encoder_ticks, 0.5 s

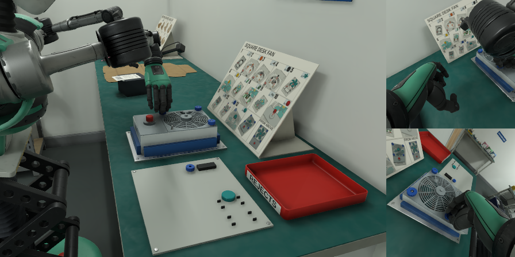R joints 117 -4 -102 74 95 -116 163, 485 36 90, 1 0 -100, 3 -100 0, 3, tips 5 40 121, 22 55 124, 4 62 125, -12 56 122, -28 58 109. L joints 110 89 -81 129 91 -63 42, 466 244 169, -3 -30 -95, -100 10 0, 31, tips 16 -15 107, 16 -78 107, 6 -43 74, -10 -40 66, -22 -39 59. Torso joints 164. Base. Camera 288 -856 433, 29 86 -42, 95 -31 2
3375,1998,885,2894,3134,724,3898,3,5,40,121,22,55,124,4,62,125,-12,56,122,-28,58,109,3303,3065,1125,3513,3081,1331,2529,31,16,-15,107,16,-78,107,6,-43,74,-10,-40,66,-22,-39,59,164,0,0,2048

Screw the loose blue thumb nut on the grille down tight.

3406,1997,875,2896,3171,725,3895,25,15,27,125,21,67,126,4,66,125,-12,67,122,-28,69,109,3303,3065,1125,3513,3081,1331,2529,30,15,-15,107,16,-78,107,6,-43,74,-10,-40,66,-21,-39,60,164,0,0,2048
